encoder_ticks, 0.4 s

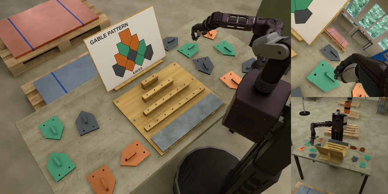R joints 65 82 -69 103 64 -57 39, 489 -413 106, 0 0 -100, 98 -21 0, 0, tips 12 35 105, 20 45 106, 5 44 106, -8 34 56, -18 33 50. Torso joints 627. Base. Camera 68 634 1055, 35 -46 -81, -81 -59 -2
2788,2984,1268,3215,2775,1402,2489,0,12,35,105,20,45,106,5,44,106,-8,34,56,-18,33,50,627,0,0,2048

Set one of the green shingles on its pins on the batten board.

2759,2945,1254,3153,2762,1453,2467,24,12,21,105,20,58,106,5,59,106,-8,34,55,-18,33,50,627,0,0,2048
